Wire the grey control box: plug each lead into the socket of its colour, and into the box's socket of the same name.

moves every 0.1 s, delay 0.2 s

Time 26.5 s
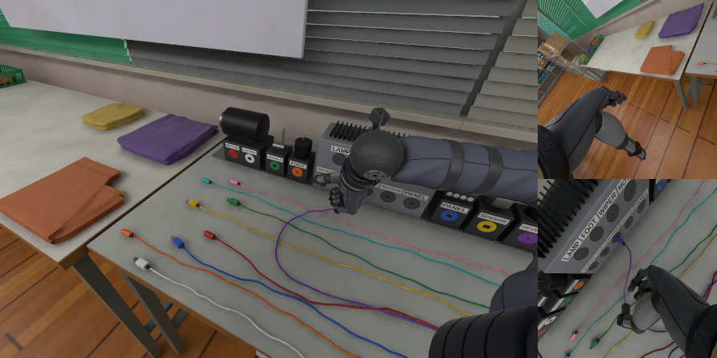C538 R532594359443559558574567504014t517527606i517567607m506543574r490540566l478539560e614554308 L354522248500600500547500412096t515512623i521394624m504394625r487393622l472396602e387519165 E472538

Ri500500501
Rt501498504i499504506
Rt501488514i497515515
Rt500474518i498529516
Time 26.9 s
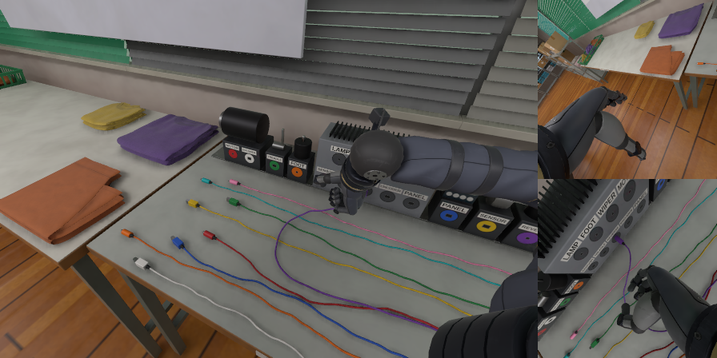C538 R532594359443559558574567504014t517527606i517567608m506543574r490540566l478539560e614555308 L354522248500600500547500412096t515512623i521394624m504394625r487393622l472396602e387519165 E472538

Rt500468512i499531508
Rt499476503
Rt498487498i501508498
hold
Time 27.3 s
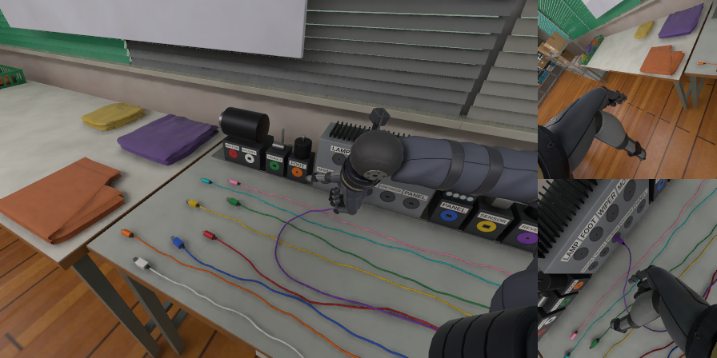C538 R532594359443558558574567504065t517493625i515603624m506543574r490540566l478539560e614555308 L354522248500600500547500412096t515512623i521394624m504394625r487393622l472396602e387519165 E472538

hold
hold
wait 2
R497504502502496498500t499511502i499488502
R493509503504492495500t499517502i499482502
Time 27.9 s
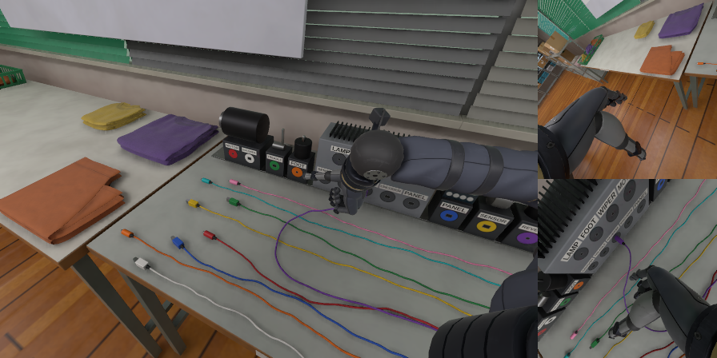C538 R532594359443558558574567504072t516488623i516606623m506543574r490540566l478539560e614555308 L354522248500600500547500412096t515512623i521394624m504394625r487393622l472396602e387519165 E472538

R489510504505490493500t500515501i500484501
R486509506505490493500t500510500i500488500
R482508508505490493500t500509500i500489500
R479508508505489493500t500512500i500488500
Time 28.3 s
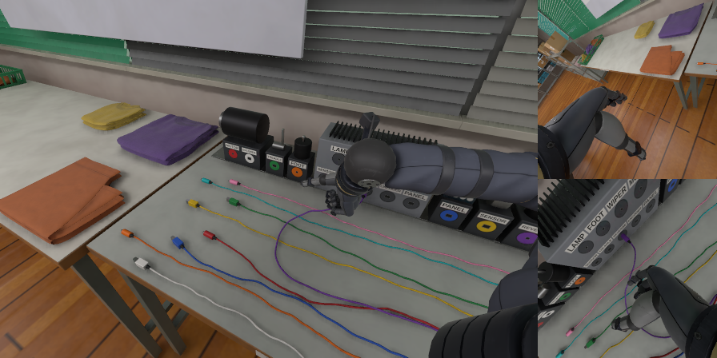C538 R529596360441559555577562515048t515503625i515589625m506543574r490540566l478539560e612554310 L354522248500600500547500412096t515512623i521394624m504394625r487393622l472396602e387519165 E472538

R477508509505489493500t500510500i500488500
R475508510505490493500t500509500i500489500e477495522
R473508511505490493500t500509500i500494500e476493522
R472508511505489493500t500502500i500498500
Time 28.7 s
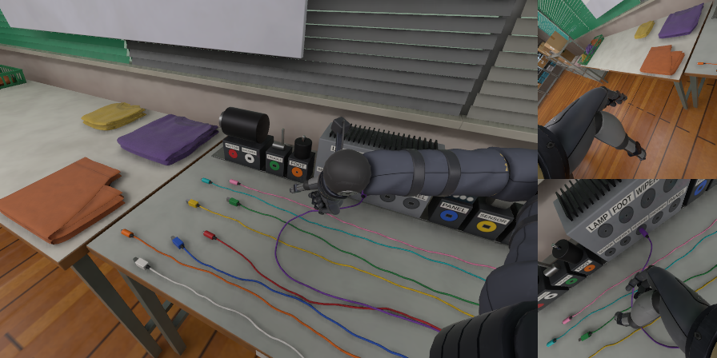C538 R520600364439562550579552532028t515516625i515574626m506543574r490540566l478539560e606553318 L354522248500600500547500412096t515512623i521394624m504394625r487393622l472396602e387519165 E472538

R471508511505489493500t501512497i502485496m500500499r500500499l501500499
R470508512505490492500t500504500i500498500m500501500r499500500l501500500
R469508512505490493500t501511498i501491498m500500499r500500499l500500499
R469508512505489493500t502521493i503483493m500500497r500500497l500500498
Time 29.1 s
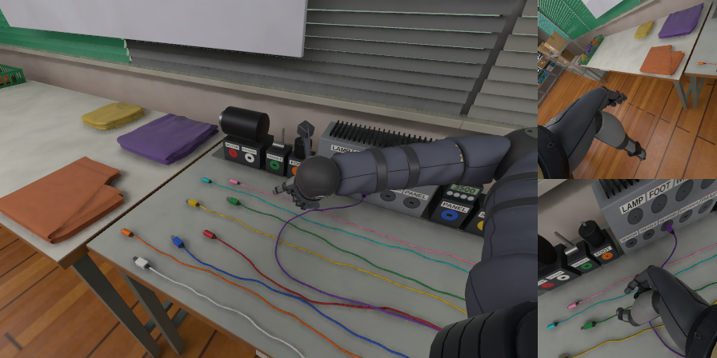C538 R506604369439565545578539549010t515527624i516561624m506543574r490540566l479539559e591550329 L354521248500600500547500412096t515512623i521394624m504394625r487393622l472396602e387518166 E472538

R471508511505489493500t499498501i499505501m500500501r500500501l500500501
R472507511505490493500r500500501
R473508510505490493500t499488503
R474508510505489493500e476498509
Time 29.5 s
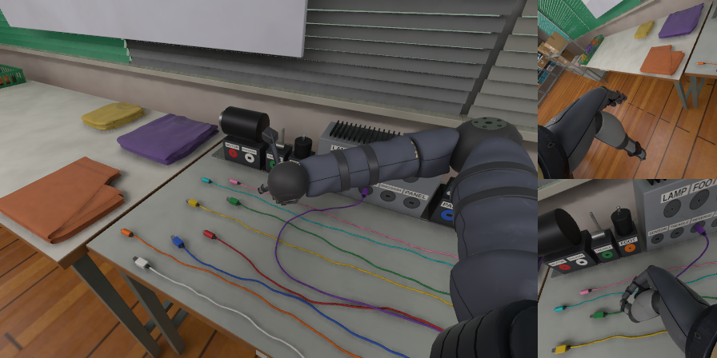C538 R495607373439569540573528562000t516539621i517553622m506543572r490540565l479539558e582551334 L354521248500600500547500412096t515512623i521394624m504394625r487393622l472396602e387518166 E472538

R477507509505489493500e479497507
R479506508505490493500
R482507507506490493500
R485507506505490493500
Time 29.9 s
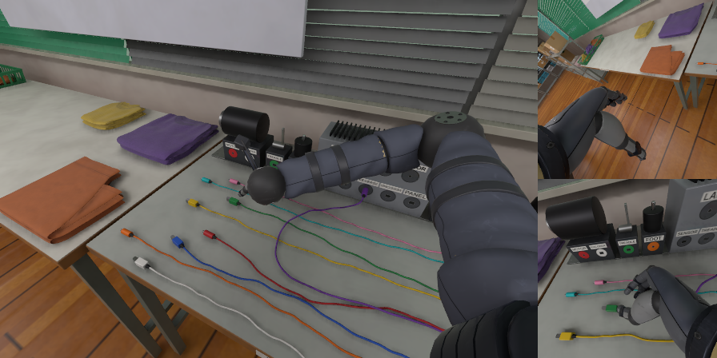C538 R484611378441572536564516575013t515527624i515566625m506544575r490540566l479539560e571550338 L354521248500600500547500412096t515512623i521394624m504394625r487393622l472396602e387518166 E472538

R489507505505490494500
R493507503504491495500
R497507501502495497500
R499505500
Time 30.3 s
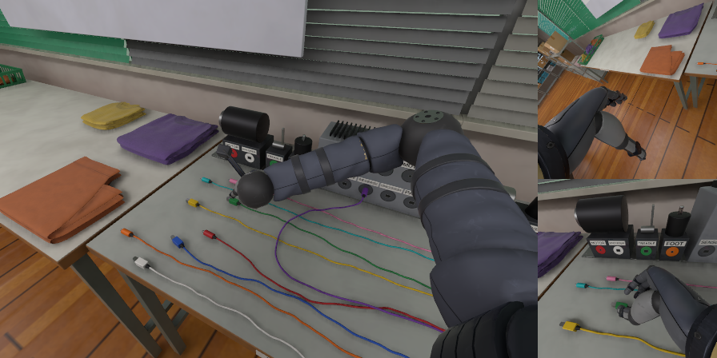C538 R477614380443576533553503585013t515527624i515566625m506544575r490540566l479539560e565550340 L354521248500600500547500412096t515512623i521394624m504394625r487393622l472396602e387518166 E472538

R500503500
hold
hold
hold
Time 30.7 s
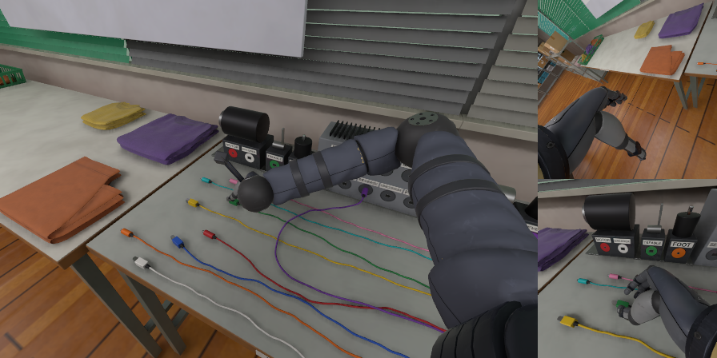C538 R476616381444577532549500587013t515527624i515566625m506544575r490540566l479539560e565551340 L354521248500600500547500412096t515512623i521394624m504394625r487393622l472396602e387518166 E472538

hold
R500507500
R500513500
R500515500
R500513500
R501510500
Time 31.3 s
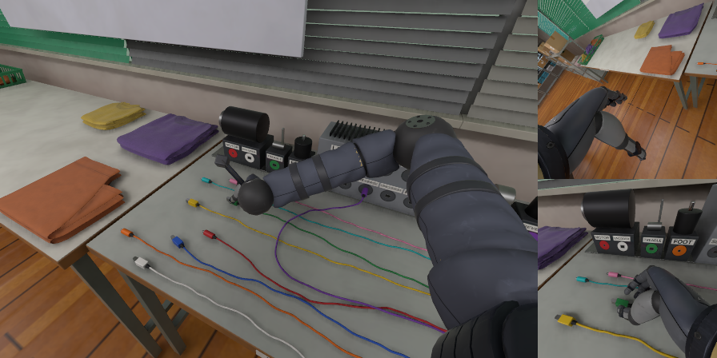C538 R476619381444577532549500587013t515527624i515566625m506544575r490540566l479539560e564553341 L354521248500600500547500412096t515512623i521394624m504394625r487393622l472396602e387518166 E472538

R501507500
R500504500
hold
Rt499500500
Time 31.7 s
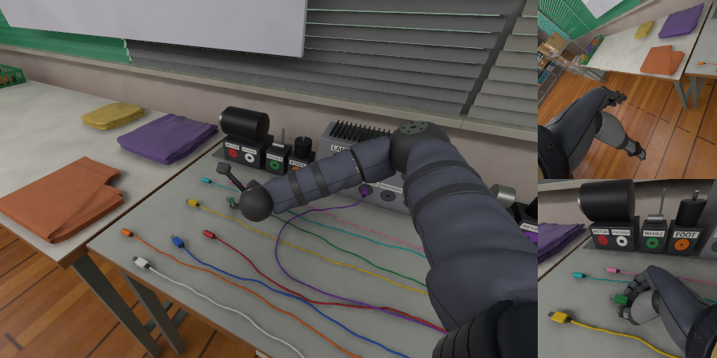C538 R476623381444576532549500587013t516527624i515566625m506544575r490540566l479539560e563555341 L354521248500600500547500412096t515512623i521394624m504394625r487393622l472396602e387518166 E472538

Rt499504500i500496500
Rt499505500i500495500
Ri500494500
Rt499505500i500494500
Rt499504500i501494500
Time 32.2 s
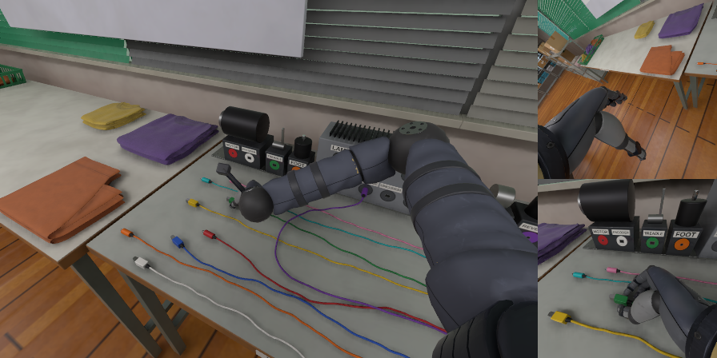C538 R476623381444576532549500587010t516529624i515564626m506544575r490540566l479539560e563555341 L354521248500600500547500412096t515512623i521394624m504394625r487393622l472396602e387518166 E472538

Rt499505500i501493500
Rt500503499i501495499
Rt500509497i501491496m500500498r500500498l500500498
Rt500514495i502486494m500500497r500500497l501500497
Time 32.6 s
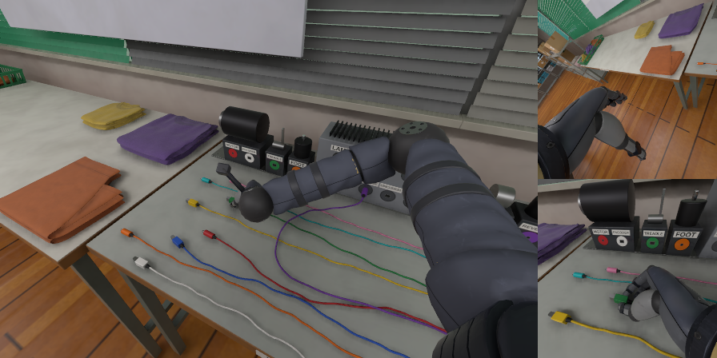C538 R476623381444576532549500587004t516532625i516559627m506544575r490540566l479539560e563555341 L354521248500600500547500412096t515512623i521394624m504394625r487393622l472396602e387518166 E472538

Rt500515495i502486494m500500497r500500497
Ri502486495m500500497r500500497l501501497
Rm500500497r500500497
Rm500500497r500500497l500500498
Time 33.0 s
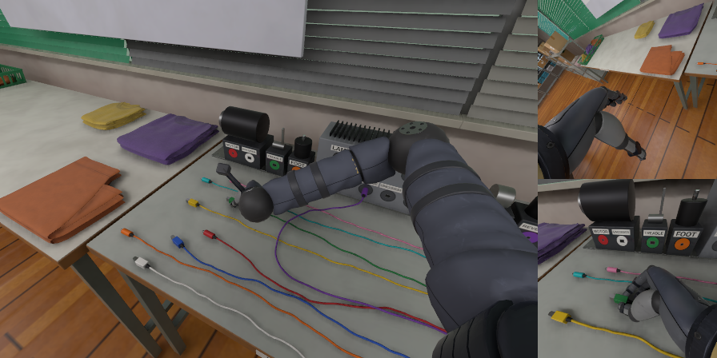C538 R476623381444576532549500587003t516533624i516558625m506544572r490540563l479539557e563555341 L354521248500600500547500412096t515512623i521394624m504394625r487393622l472396602e387518166 E472538

Rm500500497r500500497l500500498
hold
R501501501m500500497r500501497l500501498
R502497502499502503500
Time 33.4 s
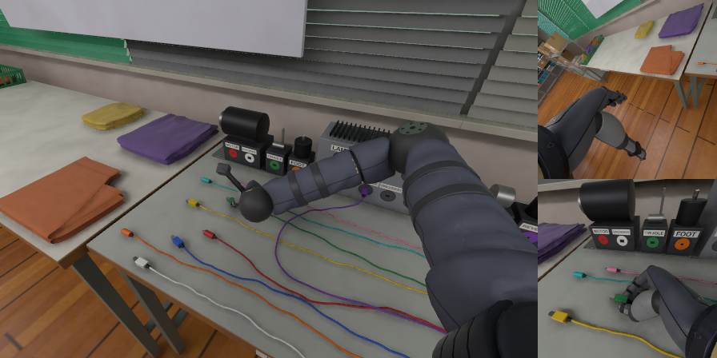C538 R476623381444576532549500587003t516533624i516558625m507544568r490540559l479540554e563556341 L354521248500600500547500412096t515512623i521394624m504394625r487393622l472396602e387518166 E472538

R504492504498505506500m500500497l500501498
R506489506497508510500t501513496i502488496m500500497r499501499
R508489508496510514500t500508498i501492498m500501498l500501499e513499497
R510490510496511515500t500507498i501493498r499502500
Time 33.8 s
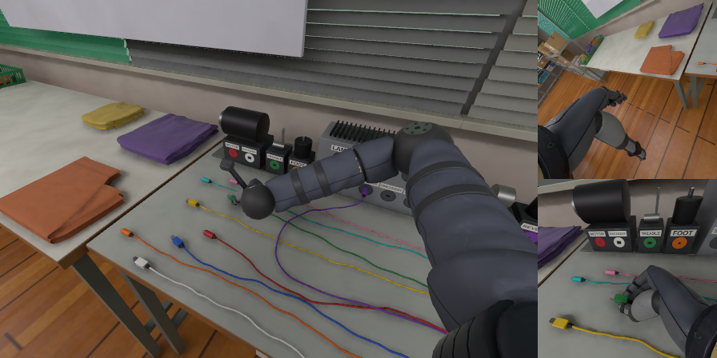C538 R477621382441574533553505584003t515533624i516558626m507544565r491541557l478541552e565555340 L354521248500600500547500412096t515512623i521394624m504394625r487393622l472396602e387518165 E472538

R510491512496511515500m500500501l500500501
R511492513495511515500t501507498r500500501
R512492514495511516500
R513492514496511516500
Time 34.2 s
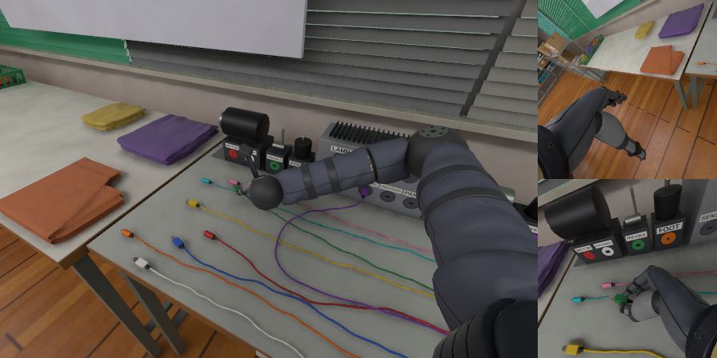C538 R481617387431560540564526572004t515533624i516559626m507545564r490543557l478542552e572557339 L354522248500600500547500412096t515512623i521394624m504394625r487393622l472396602e387519165 E472538

R513493513496511515500
R512494512496511515500
R512494512495511515500
R512495511495511515500
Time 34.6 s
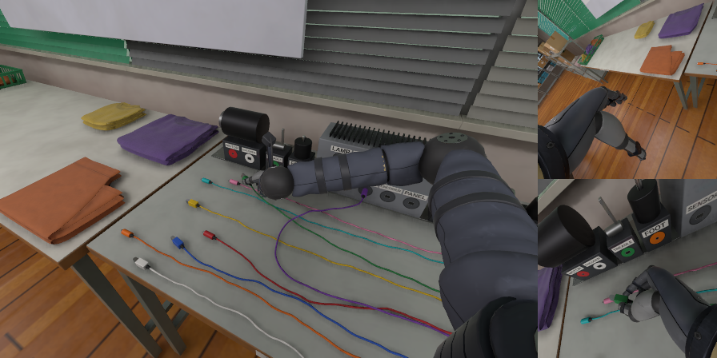C538 R486614393426548547567543561004t515533624i516559626m507545564r490542557l478542552e577559337 L354522248500600500547500412096t515512623i521394624m504394625r487393622l472396602e387519165 E472538

R511496509496511515500
R510496508496511515500
R509496507496511515500
R509498505495511515500e506501497
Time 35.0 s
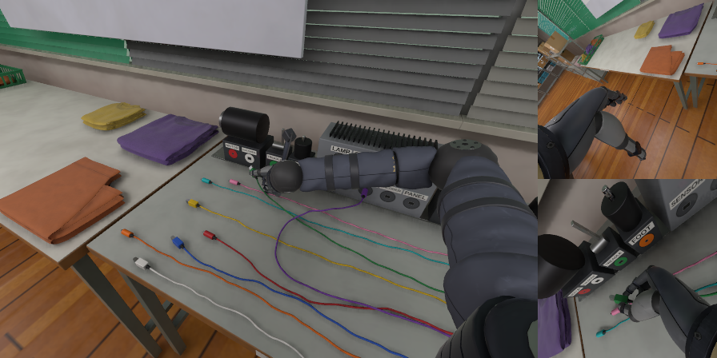C538 R491611398425534557564562546004t515533624i516559626m507545564r490542557l478542552e581561335 L354522248500600500547500412096t515512623i521394624m504394625r487393622l472396602e387519165 E472538

R508499503495511515500
R506499502496511515500
R506500501496511515500
R505501500496511516500
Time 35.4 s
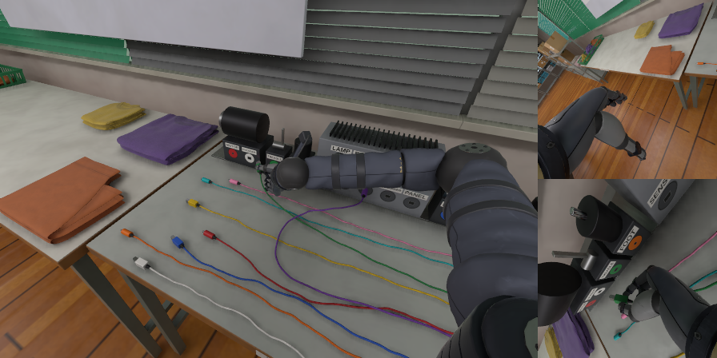C538 R494609400430522568554578531004t515533624i516559626m507545564r490542557l478542552e584562333 L354521248500600500547500412096t515512623i521394624m504394625r487393622l472396602e387519166 E472538

R504502500496511516500
R503503499495511515500
R502504498495511515500
R502505498496511515500
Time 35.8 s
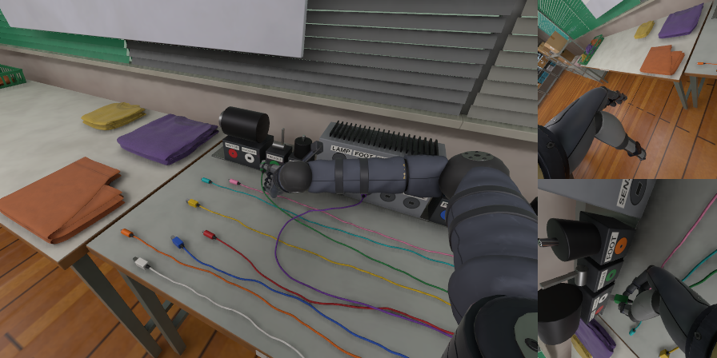C538 R497610401438511578538591518004t515533624i516559626m507545564r490542557l478542552e586565332 L354521248500600500547500412096t515512623i521394624m504394625r487393622l472396602e387518166 E472538

R502506499496510515500
R502507500495510515500
R502509501495511515500e500506499
R502510503496510513500e498506500
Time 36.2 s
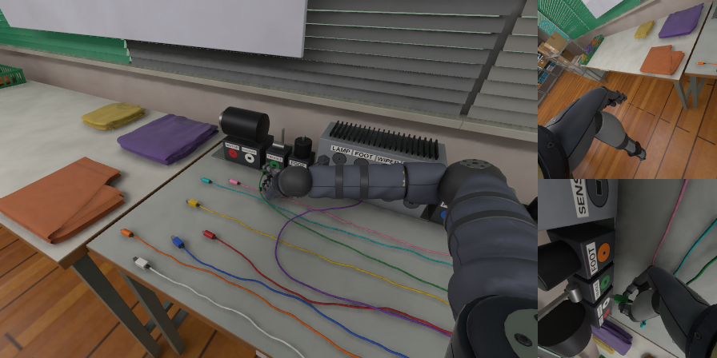C538 R498612400451503587516599505004t515533624i516559626m507545564r490542557l478542552e587569331 L354521248500600500547500412096t515512623i521394624m504394625r487393622l472396602e387518166 E472538

R503511505497507510500e498505500
R503507506499504505500e501504499
R503502505
R502500503
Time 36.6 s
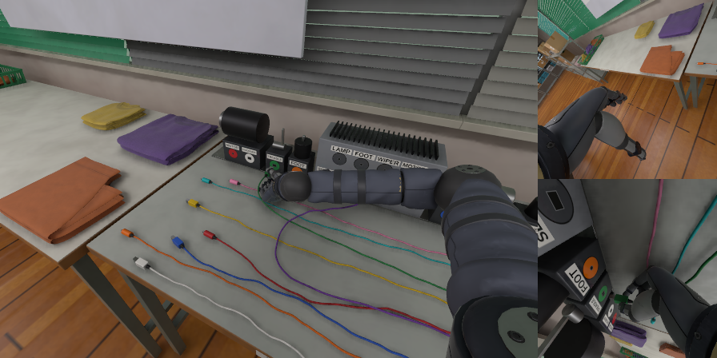C538 R500616402461501592502600500004t515533624i516559626m507545564r490542557l478542552e586571331 L354521248500600500547500412096t515512623i521394624m504394625r487393622l472396602e387519165 E472538

R501499502500500500500
hold
hold
hold
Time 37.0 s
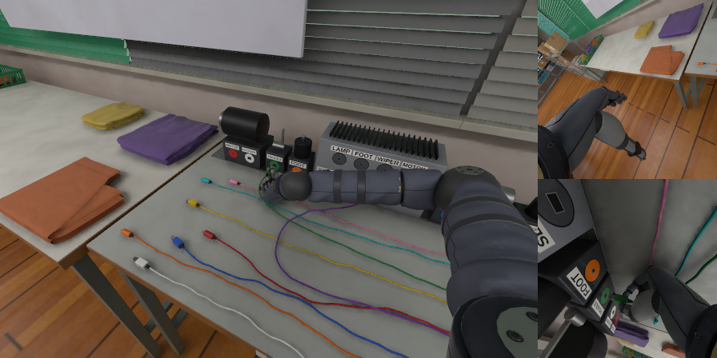C538 R500616403461501592501600500004t515533624i516559626m507545564r490542557l478542552e586572331 L354521248500600500547500412096t515512623i521394624m504394625r487393622l472396602e387519165 E472538

R501500502497500501500
R501499505495501503500
R502498506
R502500504
R502500504
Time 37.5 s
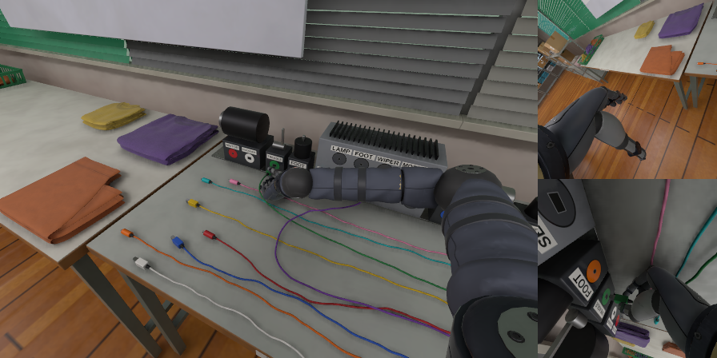C538 R501616405462503592499600496004t515533624i516559626m507545564r490542557l478542552e586571331 L354521248500600500547500412096t515512623i521394624m504394625r487393622l472396602e387519165 E472538

R502500503
R502500503
R502500504
hold
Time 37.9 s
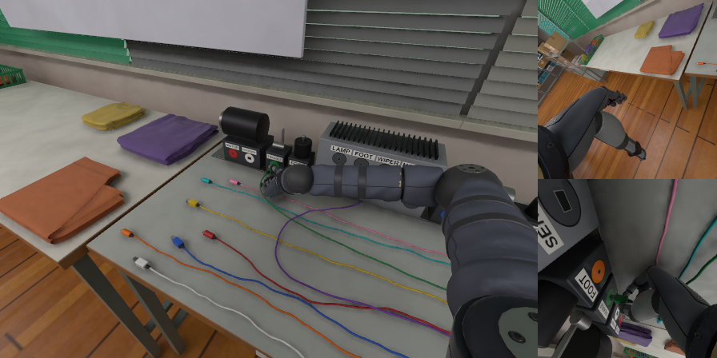C538 R501616406462504592499600496004t515533624i516559626m507545564r490542557l478542552e586571331 L354521248500600500547500412096t515512623i521394624m504394625r487393622l472396602e387519165 E472538

Ri502491497m500500501
Rt501509498i502489497
Rt501510497i502488496m500500499r500501499l501500499
Rt501512496i502487495
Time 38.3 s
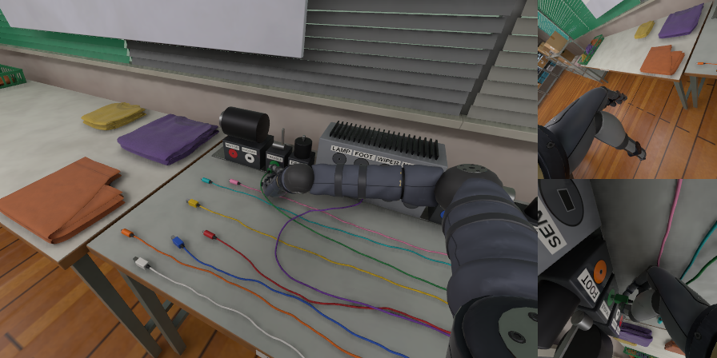C538 R502616407462504592499600496004t515533624i516559626m507545564r490542557l478542552e587571331 L354521248500600500547500412096t515512623i521394624m504394625r487393622l472396602e387519166 E472538

Rt501514496i502485495l500500499
Rt501515495i502484494
hold
R502500501t502518494i503480492
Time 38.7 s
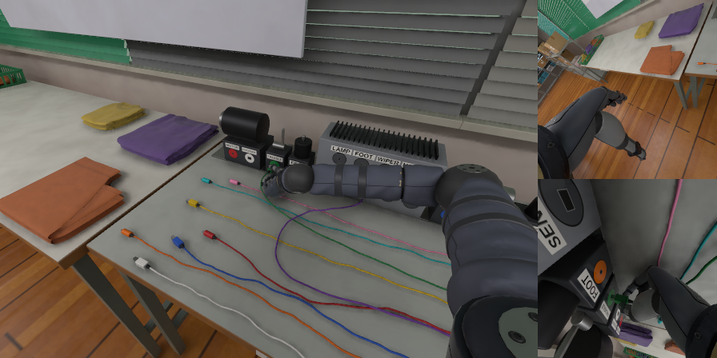C538 R502616407462504592499600495003t515534624i516558626m507545564r490543557l478542551e586571331 L354521248500600500547500412096t515512623i521394624m504394625r487393622l472396602e387519166 E472538

R503499503499500500500t504530487i506470485l501500501
R504498505498500501500t505537481i508463478l501500500
R504498507498501501500
R505498508498501501500
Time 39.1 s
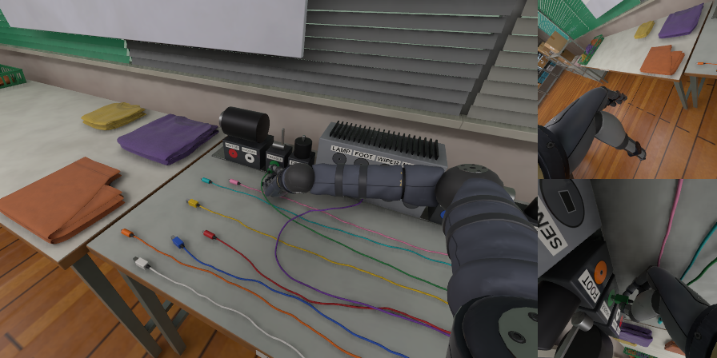C538 R502616407462504592499600495002t514534624i516558626m507545563r490543557l478542551e587571331 L354521248500600500547500412096t515512623i521394624m504394625r487393622l472396602e387519166 E472538

R505497508498500501500t506536481i508462478r500500499
R506497510498500501500
R507497511498501502500
R508497512498501501500
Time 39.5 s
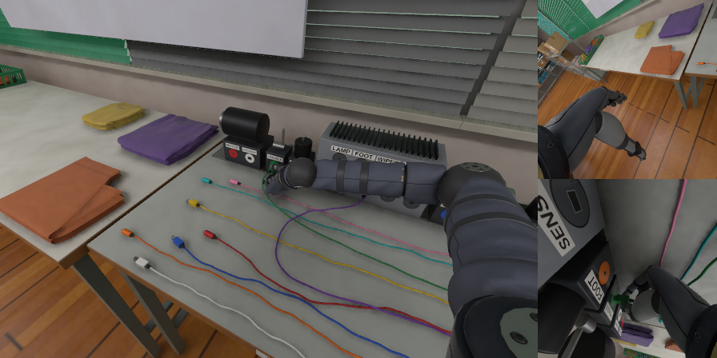C538 R503615409461507592497600491001t513536623i516559626m507545563r490543556l478541551e587570331 L354521248500600500547500412096t515512623i521394624m504394625r487393622l472396602e387519166 E472538

R506497510499501501500
hold
hold
R503499504t508534483
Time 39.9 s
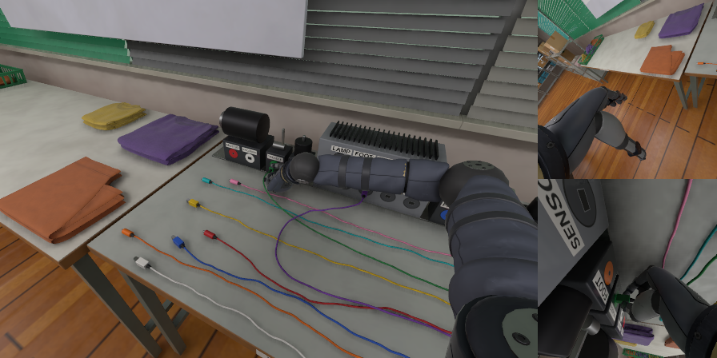C538 R504615410460510591495599487000t512538623i515560626m507545563r490543556l478541551e588569331 L354521248500600500547500412096t515512623i521394624m504394625r487393622l472396602e387519166 E472538

R500500501t506525489i506469485m500500502r500499502l500500501
R500499501t504507498i502488495m500497504r500499504l500499503
R500499502t503495501i500502499m499499506r500499506l501498507
Rt503493501i500504499r500499504l500499505
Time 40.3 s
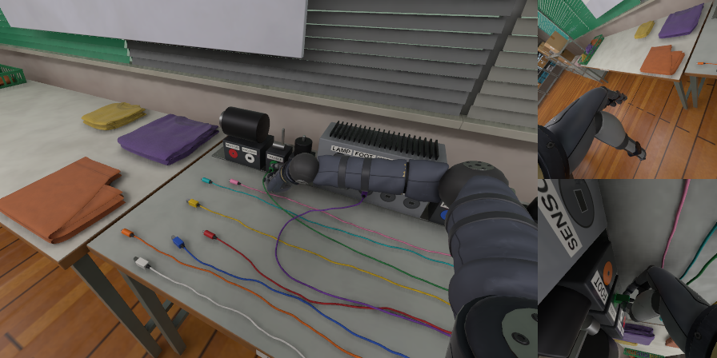C538 R503615410461509592495599488000t512537623i516560626m507545564r490542557l478541551e587569331 L354521248500600500547500412096t515512623i521394624m504394625r487393622l472396602e387519166 E472538

R501499501t503493501i500504500m500500503l500499503
Rt501496501m500500502r500500502l500500502
Ri499501500m500500502r500500502
Rt499501500i499499500m500500502r500500502
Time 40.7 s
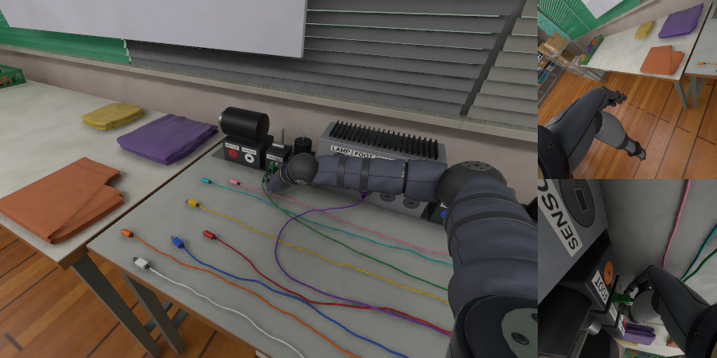C538 R503615410462509592495599488008t516530624i516564625m506543570r490541562l478540557e587569331 L354521248500600500547500412096t515512623i521394624m504394625r487393622l472396602e387519165 E472538

Ri500499500m500500502r500500502l501500501
Rm500500502
R499500500m500501502r500499501l500499501
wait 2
R500500499
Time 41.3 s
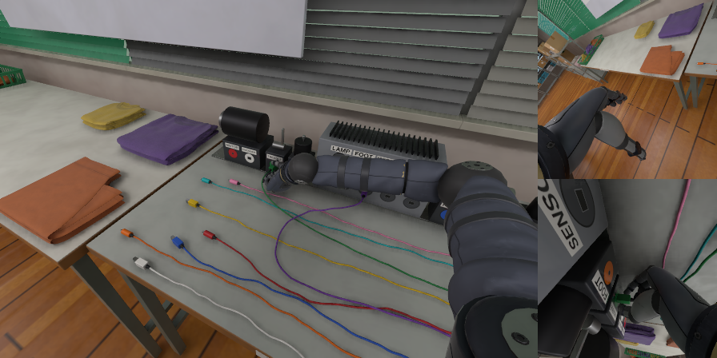C538 R503615410462509592495599488009t515530625i515564625m506543574r490541566l479539560e587569331 L354521248500600500547500412096t515512623i521394624m504394625r487393622l472396602e387519165 E472538

hold
R503500496t500498500i499502500
R506499489
R506494484501498497500t500497500i500502500
R502489484502495494500
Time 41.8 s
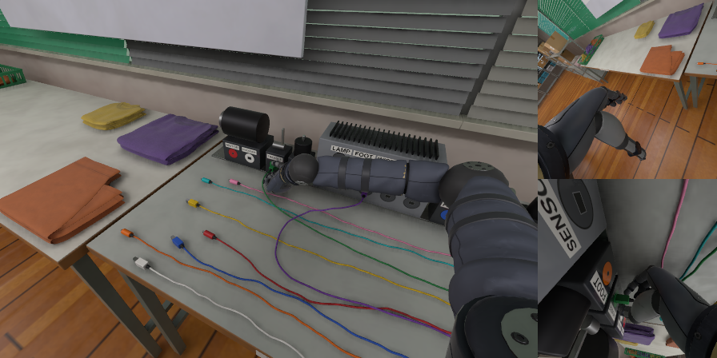C538 R504615408462509592495599488011t515529625i515565625m506544574r490540566l479539560e588569331 L354521248500600500547500412096t515512623i521394624m504394625r487393622l472396602e387519165 E472538

R497486486504493491500e504489499
R493486488505490488500
R491486490505489486500
R489487491505489486500
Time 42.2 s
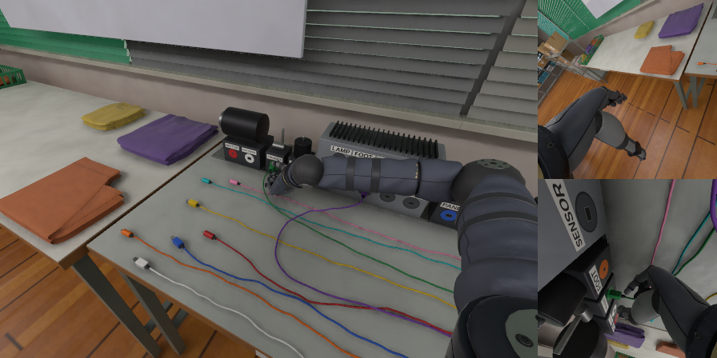C538 R504611402455509589506600492014t515527625i515566625m506544574r490540566l479539560e591567329 L354522248500600500547500412096t515512623i521394624m504394625r487393622l472396602e387519165 E472538

R486487491505489486500
R485487490505489486500
R483487490506489487500
R482489491506489487500
